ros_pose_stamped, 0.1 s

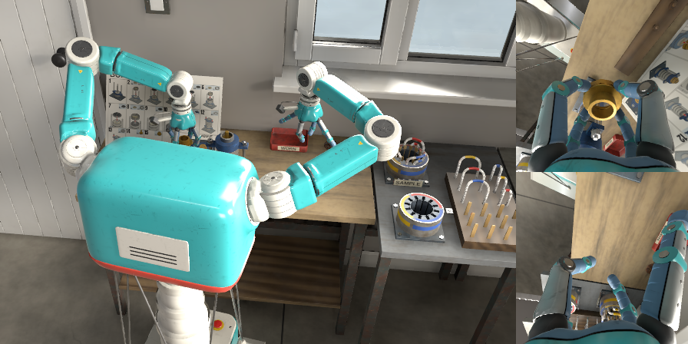R 438 -282 237, 1 1 -100, 92 -38 1, 28, tips 0 -21 124, 96 0 109, 0 21 123, -96 0 108. L 370 103 178, -1 1 -100, 14 99 0, 48, tips 0 30 122, 30 0 122, 0 -31 122, -32 0 122. Camera -933 -469 1247, 74 18 -65, 25 -97 2
right_pose: {position: {x: 0.4378, y: -0.2822, z: 0.2370}, orientation: {x: -0.832, y: -0.555, z: -0.005, w: 0.000}}
right_gripper: {position: 0.0284}
right_thumb: {thumb_x: 0.0000, thumb_y: -0.0208, thumb_z: 0.1235}
right_index: {index_x: 0.0962, index_y: 0.0000, index_z: 0.1086}
right_middle: {middle_x: 0.0000, middle_y: 0.0210, middle_z: 0.1235}
right_ring: {ring_x: -0.0964, ring_y: 0.0000, ring_z: 0.1085}
left_pose: {position: {x: 0.3696, y: 0.1026, z: 0.1781}, orientation: {x: -0.068, y: -0.998, z: -0.003, w: 0.007}}
left_gripper: {position: 0.0477}
left_thumb: {thumb_x: 0.0000, thumb_y: 0.0303, thumb_z: 0.1220}
left_index: {index_x: 0.0297, index_y: 0.0000, index_z: 0.1216}
left_middle: {middle_x: 0.0000, middle_y: -0.0308, middle_z: 0.1220}
left_ring: {ring_x: -0.0315, ring_y: 0.0000, ring_z: 0.1223}

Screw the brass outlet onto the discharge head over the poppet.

right_pose: {position: {x: 0.4376, y: -0.2823, z: 0.2373}, orientation: {x: -0.832, y: -0.555, z: -0.005, w: 0.000}}
right_gripper: {position: 0.0281}
right_index: {index_x: 0.0962, index_y: 0.0000, index_z: 0.1088}
right_middle: {middle_x: 0.0000, middle_y: 0.0213, middle_z: 0.1233}
right_ring: {ring_x: -0.0961, ring_y: 0.0000, ring_z: 0.1088}
left_pose: {position: {x: 0.3897, y: 0.0496, z: 0.2117}, orientation: {x: -0.064, y: -0.998, z: -0.001, w: 0.005}}
left_gripper: {position: 0.0331}
left_thumb: {thumb_x: 0.0000, thumb_y: 0.0063, thumb_z: 0.1106}
left_index: {index_x: -0.0025, index_y: 0.0000, index_z: 0.1042}
left_middle: {middle_x: 0.0000, middle_y: 0.0030, middle_z: 0.1043}
left_ring: {ring_x: 0.0048, ring_y: 0.0000, ring_z: 0.1023}
